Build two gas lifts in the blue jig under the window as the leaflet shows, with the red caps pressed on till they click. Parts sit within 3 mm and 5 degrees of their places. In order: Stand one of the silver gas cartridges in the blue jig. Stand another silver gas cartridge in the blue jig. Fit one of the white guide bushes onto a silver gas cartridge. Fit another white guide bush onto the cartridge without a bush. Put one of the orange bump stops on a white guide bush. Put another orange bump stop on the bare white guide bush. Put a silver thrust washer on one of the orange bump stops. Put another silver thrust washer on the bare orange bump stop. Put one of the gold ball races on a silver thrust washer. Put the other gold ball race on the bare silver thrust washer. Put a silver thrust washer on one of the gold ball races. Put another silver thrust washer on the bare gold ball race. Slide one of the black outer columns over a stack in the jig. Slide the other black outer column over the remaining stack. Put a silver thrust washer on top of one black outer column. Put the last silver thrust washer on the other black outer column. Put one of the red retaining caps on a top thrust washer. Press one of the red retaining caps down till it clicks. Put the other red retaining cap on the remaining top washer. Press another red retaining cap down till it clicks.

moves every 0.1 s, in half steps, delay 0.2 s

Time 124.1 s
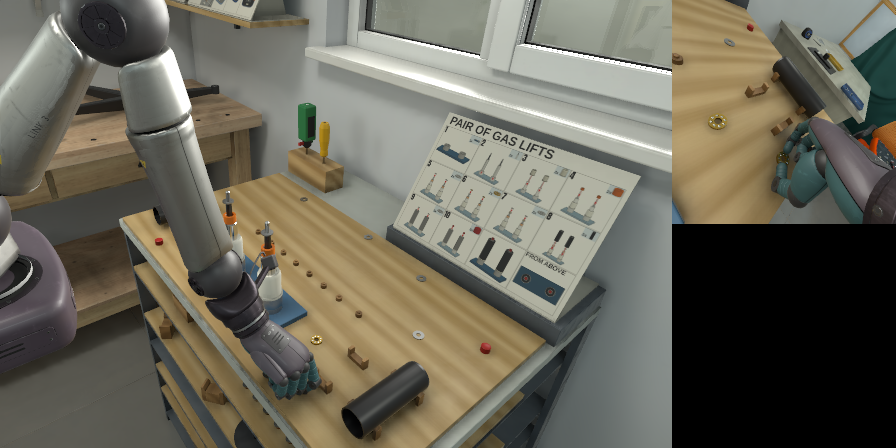C531 R490654376500600501591500458007t518531606i518562608m507544567r491540560l479540554e447516377

R497478501
R495458508
R489438517500498500500r500501499l500501499
R483414534500494500500
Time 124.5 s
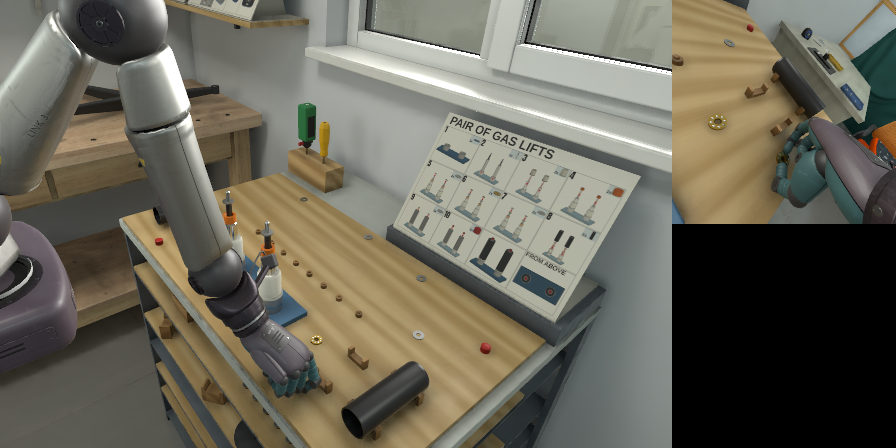C531 R490653377500600501591501458007t518531606i518562608m507544563r490541557l479541552e446515378

R479394548500490500500
R471382560500486500500r500501499
R470376566500484500500e357426528
R469376571502484501500e358436504
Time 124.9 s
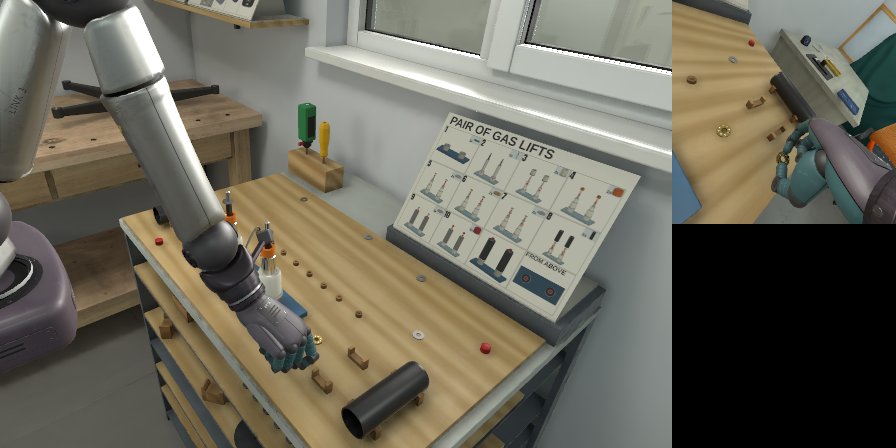C531 R488641381500600501592500460007t518531606i518562608m507545563r490542557l478542551e434506383

R472378574502484501500e365448478
R471382579502484501500e376460464
R468386584502484501500
R468394591501484503500
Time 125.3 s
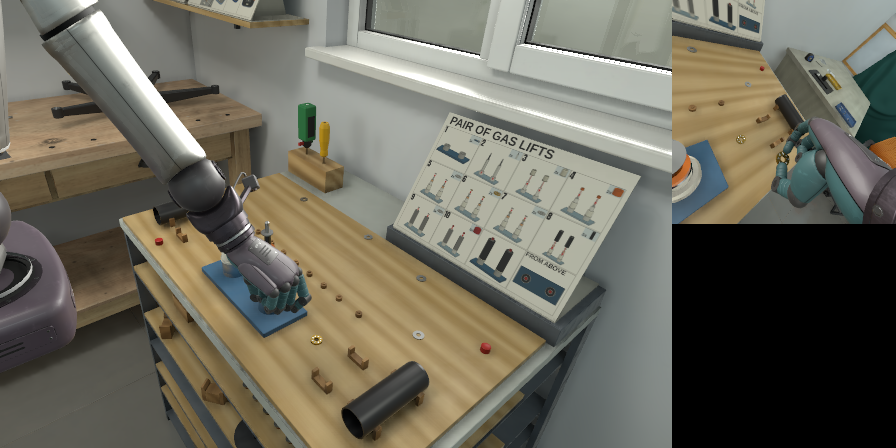C531 R484622391500600500595500468007t518531606i518562608m507545563r490542556l478542551e411495385

R470406599501484503500
R475430600501484503500
R478456595501486503500
R484486573500490500500
